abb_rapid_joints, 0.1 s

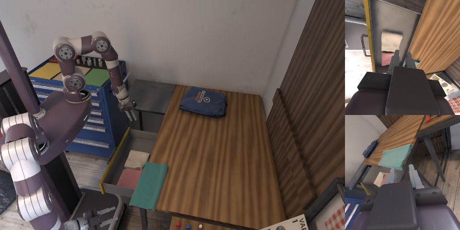R joints 50 84 33 73 -90 -75 18, 391 -247 860, 71 66 -26, 50 -73 -47, 36. L joints 36 -1 75 101 124 18 -67, 314 302 972, 35 -6 -93, 94 6 35, 20. Torso joints 856. Base. Camera 720 -683 1865, -12 76 -64, 98 19 3
T_ROB_R: MoveAbsJ [49.8,84.3,33.1,73.3,-89.6,-74.6,18.1], vmax, fine, tool0;
T_ROB_R: g_MoveTo 35.6;
T_ROB_L: MoveAbsJ [36.2,-1.0,75.2,101.1,123.6,18.1,-66.6], vmax, fine, tool0;
T_ROB_L: g_MoveTo 19.8;
Set_torso [856.3];
Set_base [0.0,0.0,0.0];

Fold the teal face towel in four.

T_ROB_R: MoveAbsJ [50.0,87.8,29.4,70.6,-93.1,-75.3,30.0], vmax, fine, tool0;
T_ROB_L: MoveAbsJ [37.8,-0.7,71.6,103.0,121.5,14.4,-65.0], vmax, fine, tool0;
